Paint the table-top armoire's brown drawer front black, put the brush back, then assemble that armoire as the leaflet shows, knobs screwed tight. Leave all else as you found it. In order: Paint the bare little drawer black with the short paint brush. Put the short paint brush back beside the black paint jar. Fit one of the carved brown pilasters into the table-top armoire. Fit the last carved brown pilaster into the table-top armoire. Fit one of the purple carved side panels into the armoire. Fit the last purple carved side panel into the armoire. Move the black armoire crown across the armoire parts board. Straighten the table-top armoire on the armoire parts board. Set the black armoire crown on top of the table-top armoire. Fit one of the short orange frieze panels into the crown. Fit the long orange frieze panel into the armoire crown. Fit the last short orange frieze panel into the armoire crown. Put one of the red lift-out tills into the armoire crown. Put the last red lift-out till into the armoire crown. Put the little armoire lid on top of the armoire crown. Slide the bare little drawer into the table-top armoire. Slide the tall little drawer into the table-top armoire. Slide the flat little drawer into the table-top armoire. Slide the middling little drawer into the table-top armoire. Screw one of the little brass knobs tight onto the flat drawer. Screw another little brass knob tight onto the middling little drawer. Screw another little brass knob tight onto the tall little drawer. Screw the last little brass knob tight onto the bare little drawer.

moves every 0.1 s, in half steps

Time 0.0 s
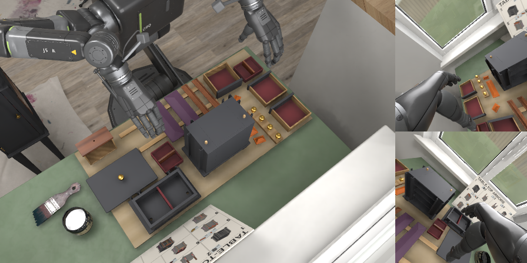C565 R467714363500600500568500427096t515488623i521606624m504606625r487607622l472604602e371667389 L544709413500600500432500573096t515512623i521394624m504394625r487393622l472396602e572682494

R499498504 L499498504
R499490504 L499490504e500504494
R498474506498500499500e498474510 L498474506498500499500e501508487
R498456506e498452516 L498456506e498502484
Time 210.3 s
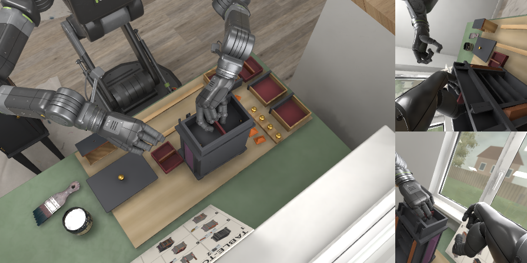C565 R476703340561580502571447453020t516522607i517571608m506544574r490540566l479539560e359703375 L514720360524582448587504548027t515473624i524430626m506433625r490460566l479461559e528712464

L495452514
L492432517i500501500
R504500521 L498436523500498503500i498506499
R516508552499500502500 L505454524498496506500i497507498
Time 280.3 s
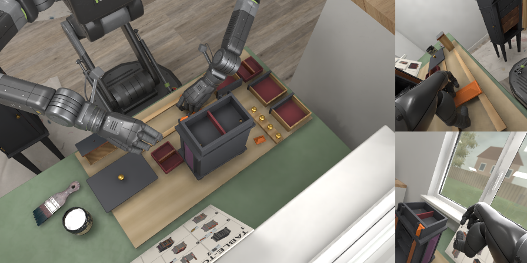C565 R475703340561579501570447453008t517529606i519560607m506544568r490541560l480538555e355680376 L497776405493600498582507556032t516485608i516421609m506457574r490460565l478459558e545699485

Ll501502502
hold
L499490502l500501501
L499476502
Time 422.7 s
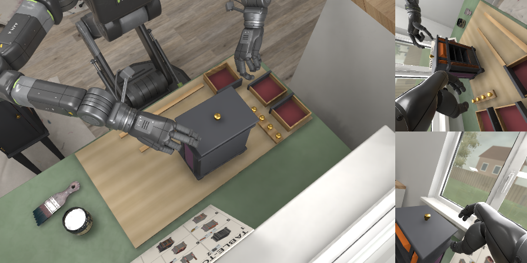C565 R493703341561579502571447454060t515509625i524584625m507584626r490540566l478539559e373688375 L544730410543585469565495576024t515473625i524434625m507433626r490460566l478461560e569675514

L457554530517554478500e498500489
L464550528516556482500
L471542525514558488500
L476538522516560492500
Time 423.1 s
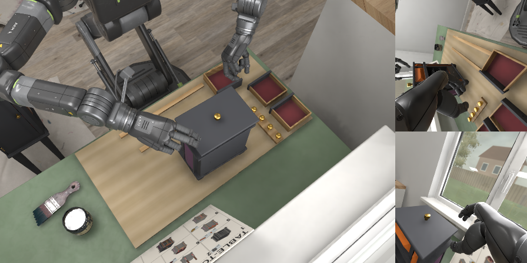C565 R493703341561579502571447454060t515509625i524584625m507584626r490540566l478539559e373688376 L536741416539584461588479543024t515473625i524434625m507433626r490460566l478461560e569677512

L483532519516560495500
L485528516517560498500
L491524516514560501500
L492522514516560502500e499524469
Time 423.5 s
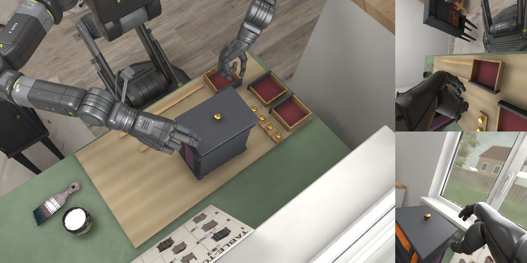C565 R493703340561579502571447454060t515509625i524584625m507584626r490540566l478539559e373688376 L533747419522588458597476499024t515473625i524434625m507433626r490460566l478461560e569682508

L496518512515560504500e494516458
L496516509516558505500
L500514507516558505500
L500516507518558506500
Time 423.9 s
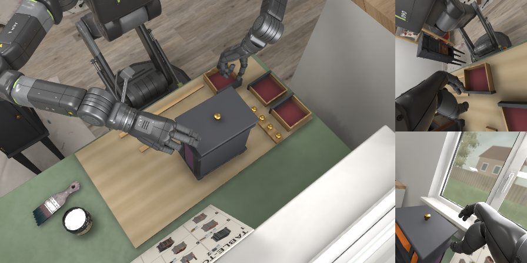C565 R493703341561579502571447454060t515509625i524584625m507584626r490540566l478539559e373688376 L532751421501593464588482456024t515473625i524434625m507433626r490460566l478461560e567686499

L502514504518558509500
L502516504518556509500e475510431
L503514502517552508500
L503512502515544507500
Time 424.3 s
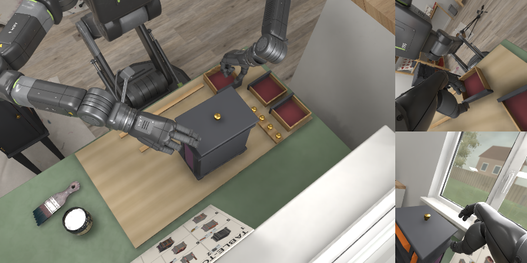C565 R493703340561579502571447453060t515509625i524584625m507584626r490540566l478539559e373688376 L532754422483596479565495424024t515473625i524434625m507433626r490460566l478461560e563689486

L502514501511532506500
L502514501508522503500
L500508503
hold
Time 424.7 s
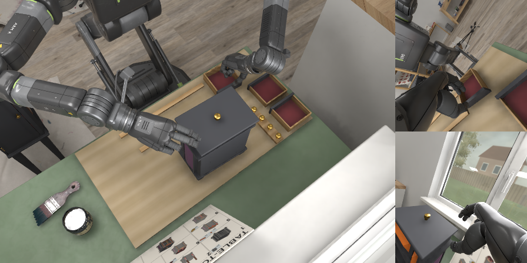C565 R493703340561579502571447453060t515509625i524584625m507584626r490540566l478539559e373688376 L532757422479597486554500416024t515473625i524434625m507433626r490460566l478461560e559692479

L500500503500500500500
hold
hold
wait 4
L502498504
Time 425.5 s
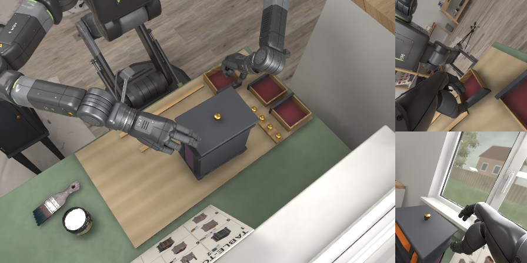C565 R493703340561579502571447454060t515509625i524584625m507584626r490540566l478539559e373688376 L532757422479597486554500416024t515473625i524434625m507433626r490460566l478461560e559692479

hold
hold
hold
L499518502
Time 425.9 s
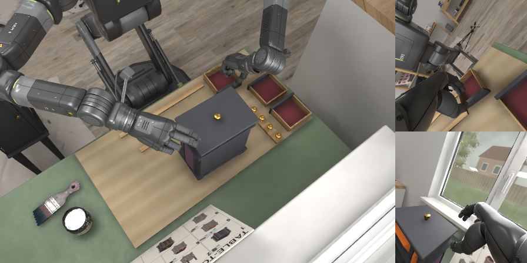C565 R493703340561579502571447454060t515509625i524584625m507584626r490540566l478539559e373688376 L532757422479597486554500416024t515473625i524434625m507433626r490460566l478461560e559692479

L497536500498500499500
L497540500
L498534499
L497532500e494512491
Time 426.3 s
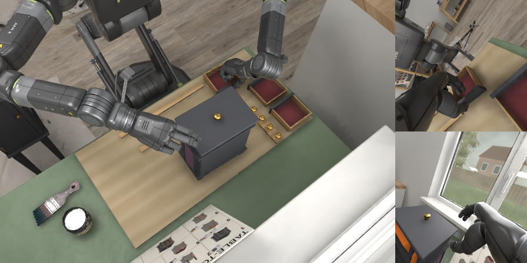C565 R493703340561579502571447453060t515509625i524584625m507584626r490540566l478539559e373688376 L531765421479597486554500416024t515473625i524434625m507433626r490460566l478461560e558697478

L497526500
L499514502
hold
hold
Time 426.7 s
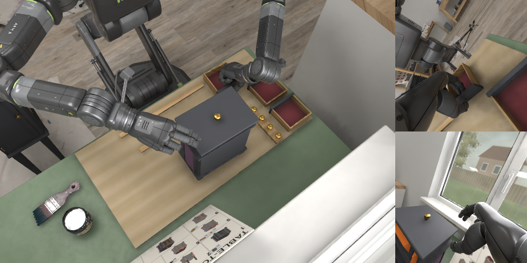C565 R493703340561579502571447454060t515509625i524584625m507584626r490540566l478539559e373688376 L531769421479597486554499416024t515473625i524434625m507433626r490460566l478461560e558698477

hold
Lt500494500i500504500m500506500
hold
Li500505500m500506500
Lt500495500i500505500m500506500
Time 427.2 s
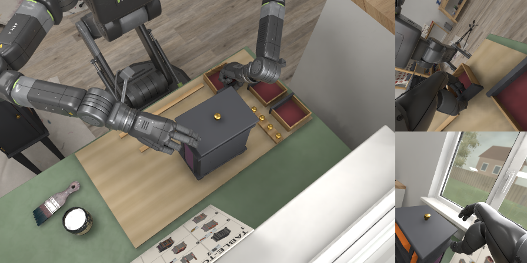C565 R493703340561579502571447454060t515509625i524584625m507584626r490540566l478539559e373688376 L531769421479597486554499416013t515467625i524438625m507439626r490460566l478461560e558698477

Lt500495500i500505500m500506500
Lt500495500i500505500m500506500
Lt500495500i500505500
Lt500500499i500505500m499501499
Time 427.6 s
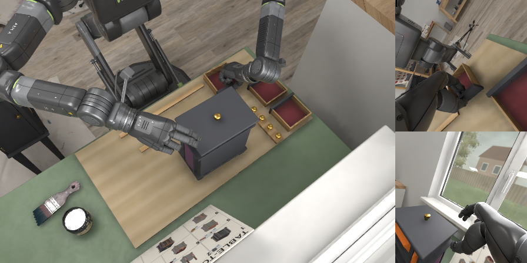C565 R493703340561579502571447454060t515509625i524584625m507584626r490540566l478539559e373688376 L531769421479597486554499416005t515464625i524443626m507443627r490460566l478461560e558698477

Lt501493498i499503499m499505498
Lt502481493i498507497m499511495r500499498l501500498
Lt504470487i497512494m499515492r500500497
Lt504468485i497513494m499516492l501500497
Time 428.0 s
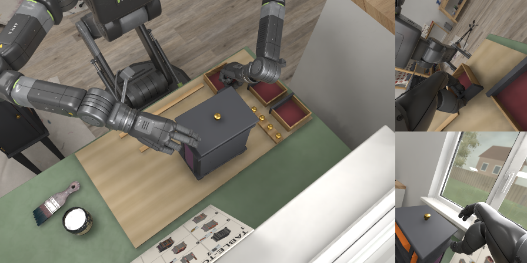C565 R493703340561579502571447453060t515509625i524584625m507584626r490540566l478539559e373688376 L531769421479597486554499416002t515462624i523445625m507445626r490460564l479461558e558698477

Li498514494m498516491r500500497
Li498514494r500500497l501500497
hold
Li496513494r500500497l500500498
Ll500500498
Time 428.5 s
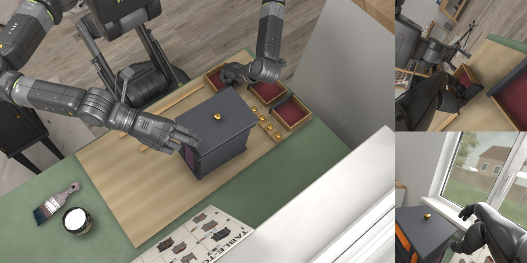C565 R493703340561579502571447454060t515509625i524584625m507584626r490540566l478539559e373688376 L531769421479597486554499416002t516462624i523445625m510445626r490460560l479461554e558698477

hold
Lr500499498l500499498
hold
hold
Lm496514493r500500499l502502502
hold
Lt503469485
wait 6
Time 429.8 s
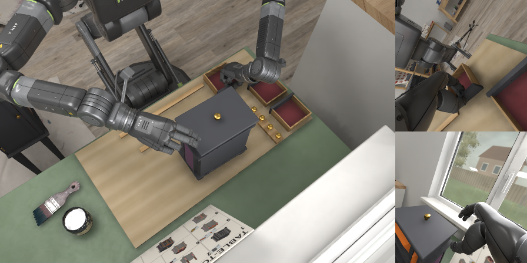C565 R493703340561579502571447454060t515509625i524584625m507584626r490540566l478539559e373688376 L531769421479597486554499416002t515462624i522445625m508445626r491460558l480462554e558698477

L500480503
L500464503
L500460503
L500468503
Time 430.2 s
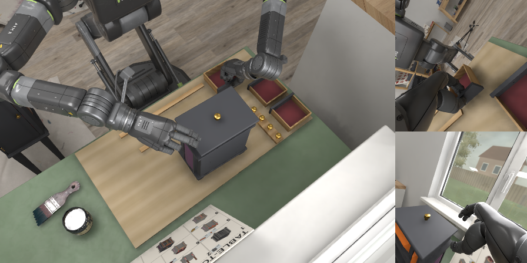C565 R493703340561579502571447454060t515509625i524584625m507584626r490540566l478539559e373688376 L531763421479597486554499416002t515461624i522444625m508444626r491460558l480462554e559695478

L500480503
hold
hold
hold
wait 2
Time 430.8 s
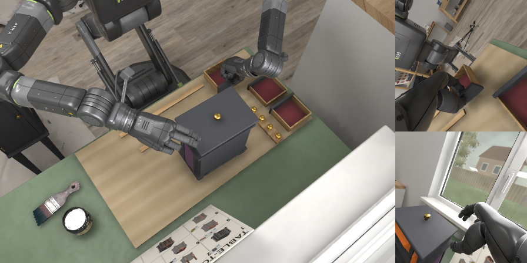C565 R493703340561579502571447453060t515509625i524584625m507584626r490540566l478539559e373688376 L531761421479597486554499416002t515461624i522444625m508444626r491460558l480462554e559694478

Le500512500
Le500522503
L500494503e500524503
L500480500499498502500
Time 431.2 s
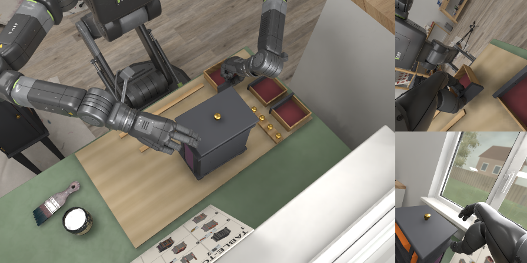C565 R493703340561579502571447454060t515509625i524584625m507584626r490540566l478539559e373688376 L531761421479597486554499416002t515461624i522444625m508444626r491460558l480462554e559698479

L498470499499494502500
L493472492496484505500
L485484486491472508500
L477496480488462513500
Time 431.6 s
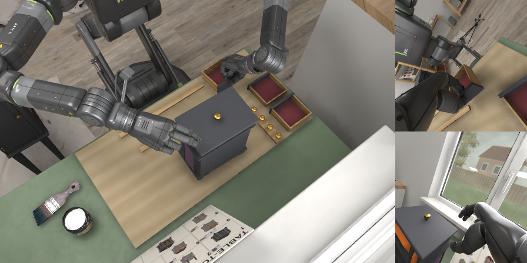C565 R493703340561579502571447454060t515509625i524584625m507584626r490540566l478539559e373688376 L530756419478596480563499423002t515461624i522444625m508444626r491460558l480462554e561698482

L470500477486456515500
L460502477486454515500e515512537
L453502476486454512500e513512535
L449500478486454512500e512516537
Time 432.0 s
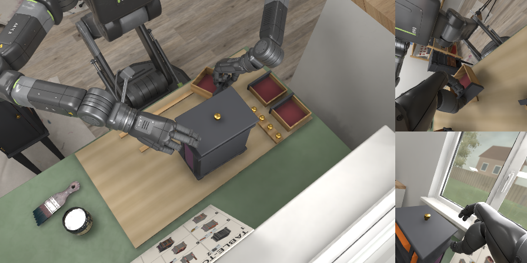C565 R493703340561579502571447454060t515509625i524584625m507584626r490540566l478539559e373688376 L522757413478591464585499447002t515461624i522444625m508444626r491460558l480462554e564701489

L448500483486454515500e513518540
L448498486486452515500
L448498488488452513500
L450494490488452513500
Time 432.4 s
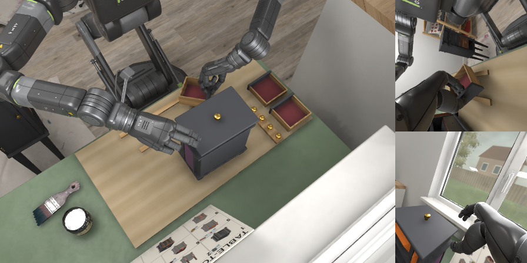C565 R493703340561579502571447454060t515509625i524584625m507584626r490540566l478539559e373688376 L511757409485585450598505478002t515461624i522444625m508444626r491460558l480462554e566704496

L452494494488452513500
L456494495489452512500e507482518
L461492495490454513500e505462504
L471492498492464511500
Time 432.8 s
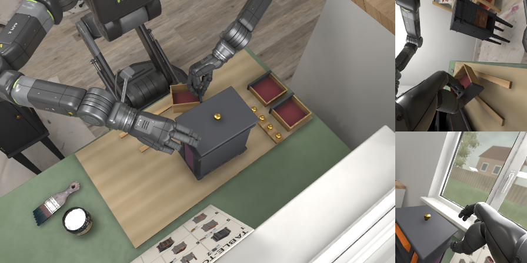C565 R493703341561579502571447454060t515509625i524584625m507584626r490540566l478539559e373688376 L503756407497581441598513512002t515461624i522444625m508444626r491460558l480462554e567700500

L481494498495476506500
L486496499496480505500e497452480
L479496504495486506500e497490490
L478496506497484508500e501554516
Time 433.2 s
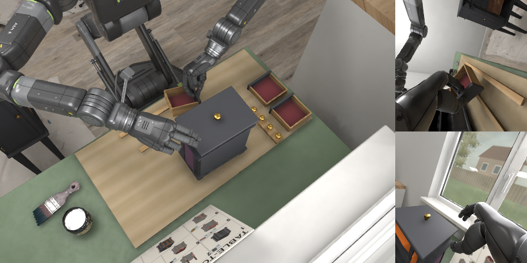C565 R493703340561579502571447453060t515509625i524584625m507584626r490540566l478539559e373688376 L499755406502579438595518526002t515461624i522444625m508444627r491460558l480462554e567693497

L482496501497474508500
L482494497496462509500
L481492495493456510500
L479490494493452512500
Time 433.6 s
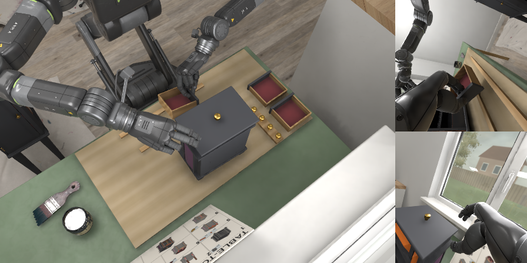C565 R493703341561579502571447454060t515509625i524584625m507584626r490540566l478539559e373688376 L495755406512578438585524547002t515461624i522444625m508444627r491460558l480462554e564717502

L479490494493450512500
L479492494496450512500
L481492495496450512500
L484492495496450512500e441568462
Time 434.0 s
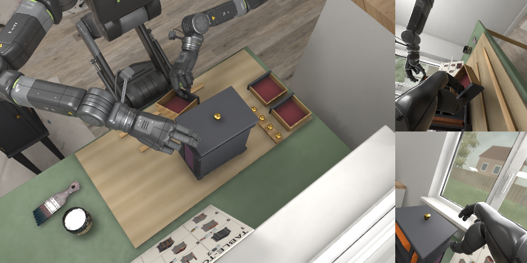C565 R493703340561579502571447453060t515509625i524584625m507584626r490540566l478539559e373688376 L492753404526578443560533573002t515461624i522444625m508444627r491460558l480462554e553737499

L485492493498450513500
L486494492499452514500
L488494493500452513500
L490494493500452513500
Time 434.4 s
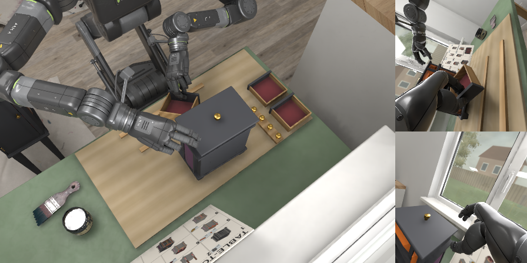C565 R493703340561579502571447453060t515509625i524584625m507584626r490540566l478539559e374688375 L490752403536581454527538588002t515461624i522444625m508444627r491460558l480462554e539748491

L492494491503452512500e437520444
L494496491503452512500e441510442
L497494488502452514500e438508446
L498496489502454514500
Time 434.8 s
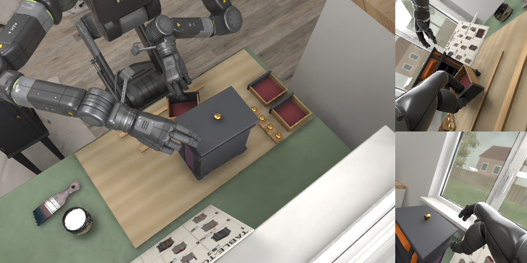C565 R493703340561579502571447453060t515509625i524584625m507584626r490540566l478539559e374688375 L489752401541586469491538592002t515461624i522444625m508444627r491460558l480462554e526752480

L501494486502456514500
L505494484505458514500e451494455
L509496482504466511500e473482459
L513496482501476508500e490478467
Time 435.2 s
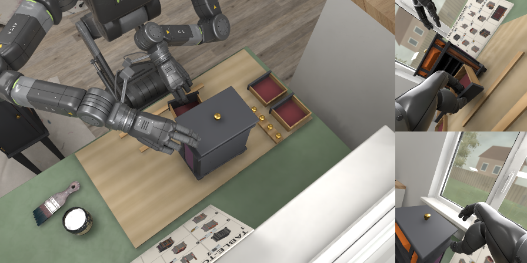C565 R493703340561579502571447454060t515509625i524584625m507584626r490540566l478539559e374688375 L490752397539591483461533586002t515461624i522444625m508444627r491460558l480462554e516751472

L511498488499486504500e497486480
hold
L500496500
hold
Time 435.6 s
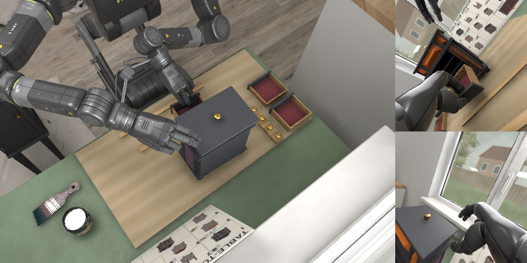C565 R493703340561579502571447454060t515509625i524584625m507584626r490540566l478539559e374688375 L491752396538591486455532583002t515461624i522444625m508444627r491460558l480462554e516750469

hold
hold
L503498500498498496500e503492492
L505496496495494494500e508486489
L508496493
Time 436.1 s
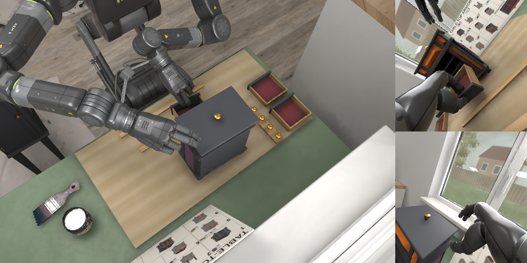C565 R493703340561579502571447453060t515509625i524584625m507584626r490540566l478539559e374688375 L492752395541590485454534582002t515461624i522444625m508444627r491460558l480462554e517748468

L508498489e513484490
L510500487500500500500e516480489
L512498487e517478488
L512492491506500505500e514476485
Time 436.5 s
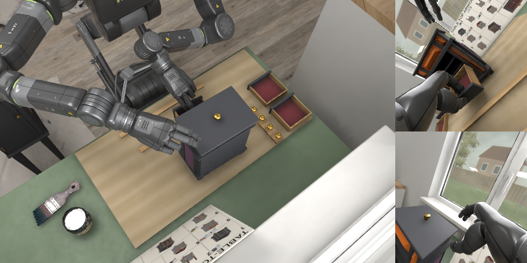C565 R493703340561579502571447454060t515509625i524584625m507584626r490540566l478539559e374688375 L494752392541590485453535581002t515461624i522444625m508444627r491460558l480462554e520745466

L510486497514500508500e511476483
L507484500514500508500e507478485
L507488500512502507500e507480488
L507488498510502507500e508480486
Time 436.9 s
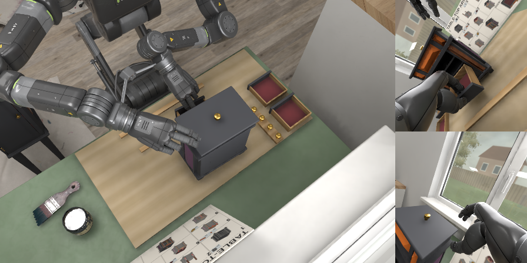C565 R493703340561579502571447454060t515509625i524584625m507584626r490540566l478539559e374688375 L495750391536593494452524584002t515461624i522444625m508444627r491460558l480462554e522740463

L508488493508500506500e507478485
L507490490506498505500e505476484
L506490489506498505500e505474484
L505490484506494502500e501470478
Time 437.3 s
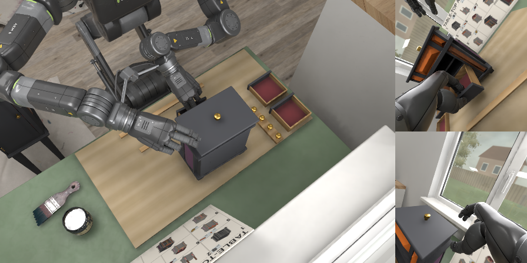C565 R493703340561579502571447454060t515509625i524584625m507584626r490540566l478539559e374688375 L497748389533594499451518585002t515461624i522444625m508444627r491460558l480462554e523735460

L507490475506492502500e499462474
L510492470503492502500e504458475
L513494472e508462483
L509496484e507478490
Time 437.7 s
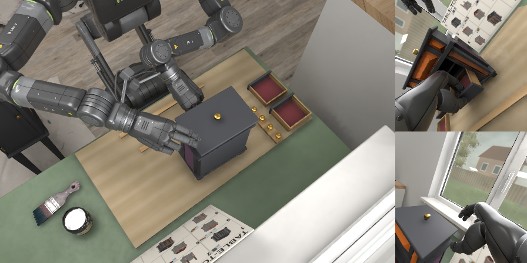C565 R493703340561579502571447453060t515509625i524584625m507584626r490540566l478539559e374688375 L498747383531595504447514583002t515461624i522444625m508444627r491460558l480462554e524727456

hold
hold
L500496503
hold
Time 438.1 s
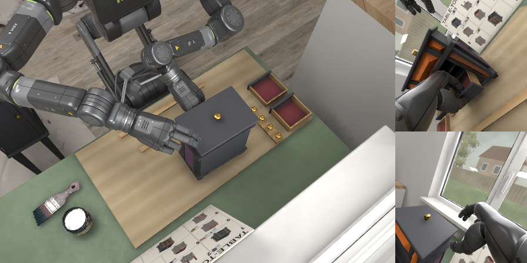C565 R493703340561579502571447454060t515509625i524584625m507584626r490540566l478539559e374688375 L499747382531595504447514583002t515461624i522444625m508444627r491460558l480462554e525726455

hold
L500498503500498500500t502484494i499507497m499508496l499500500
Lt500499500i500501500m500501500l500500501
Lt500501500i500499500m500499500l501500500
Lt500502500i500499500m500499500l501500500
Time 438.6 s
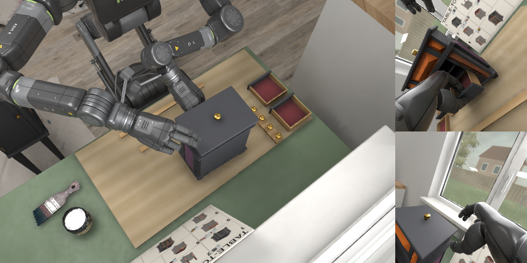C565 R493703340561579502571447453060t515509625i524584625m507584626r490540566l478539559e374688375 L499747382531595504446514583005t515463625i523443626m509443627r491460557l479462554e524726455

Lt500501499i500498499m500498499
Lt500502499i500497499m500498499
Lt500508500i500492500m500492499r500500503l500500502
Lt500507500m498493499r500501504
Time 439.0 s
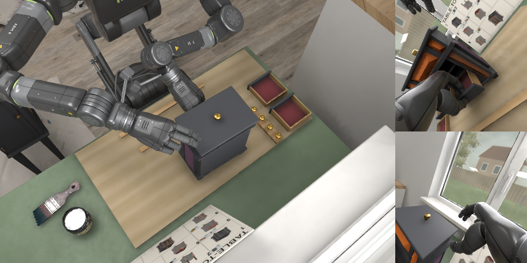C565 R493703340561579502571447453060t515509625i524584625m507584626r490540566l478539559e374688375 L499747383531595504446514583011t514466624i523439625m509439626r491460558l479462554e524726455

Li501497501m498496500l500499504
Li501500500r499500505
Lm499501500l500499503
Lr500499503
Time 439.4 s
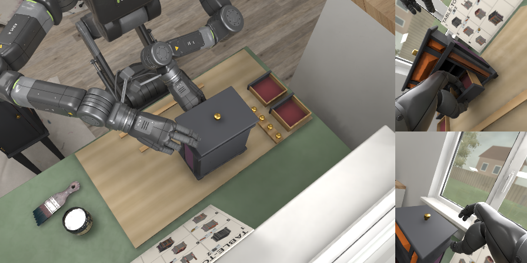C565 R493703340561579502571447454060t515509625i524584625m507584626r490540566l478539559e374688375 L499747382531595504446514583020t515471624i524436625m506435626r490460564l479461558e524726455

Lr500500502
Ll500500501
L500484503r500500501e504486495
L499462504e508466489
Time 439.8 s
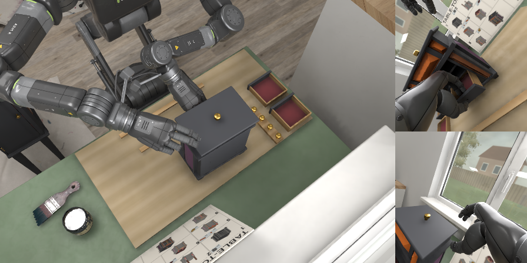C565 R493703340561579502571447454060t515509625i524584625m507584626r490540566l478539559e374688375 L499745383531595504446514583020t515471624i524436625m506436626r490460566l479461560e525726455

L498450506497502500500e514456488
L497458510494502501500e515464494
L498474513487506500500e525478507
L496488515478514503500e539498522
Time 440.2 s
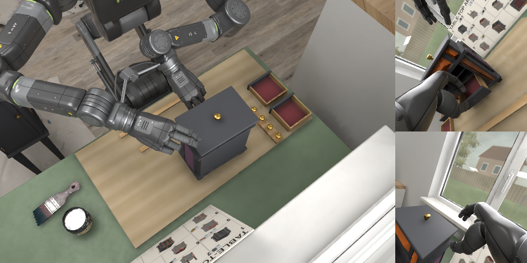C565 R493703340561579502571447453060t515509625i524584625m507584626r490540566l478539559e374688376 L498738384531595496449520584020t515471624i524436625m506436626r490460566l479461560e529718454

L498498516465520503500e547518541
L497506518455522503500e550534556
L493508522448524503500
L489514524446524502500e540556573
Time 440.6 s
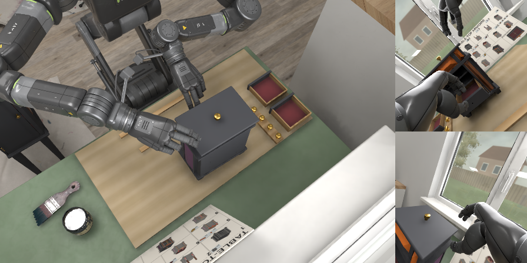C565 R493703341561579502571447454060t515509625i524584625m507584626r490540566l478539559e374688375 L497739386526588461462546580020t515471624i524436625m506436626r490460566l479461560e539724465

L485516526451516498500e522558564
L479522527458506496500
L478528526468494493500
L479538524480482490500
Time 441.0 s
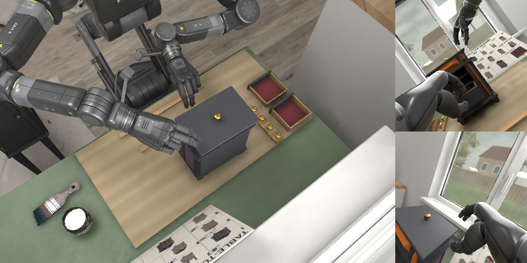C565 R493703340561579502571447454060t515509625i524584625m507584626r490540566l478539559e374688376 L493744390528573438465568565020t515471624i524436625m506436626r490460566l479461560e541735475

L488546519490478490500
L504552508498480493500
L516544495502486497500e486514499
L521524483e496498495
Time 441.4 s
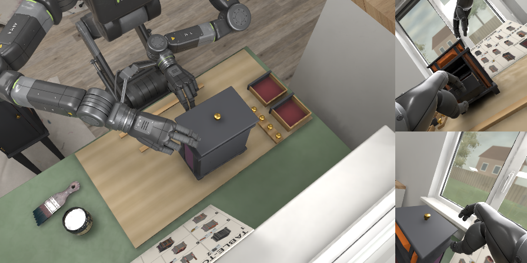C565 R493703340561579502571447453060t515509625i524584625m507584626r490540566l478539559e374688375 L494754391538571441461570559020t515471624i524436625m506436626r490460566l479461560e534742475

L525506471e505490494
L529498462500500500500e506488492
L531496456e506486489
L531496456e506484489
